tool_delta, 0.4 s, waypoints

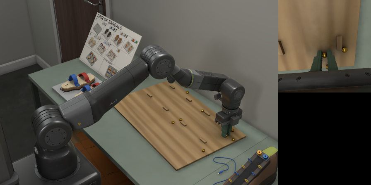R 370 1048 1247, 0 100 0, 85 0 53, 12. Base. Camera 1071, 0 55 83, 100 1 0

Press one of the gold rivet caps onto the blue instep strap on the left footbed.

R501500500500500500488 B500500500
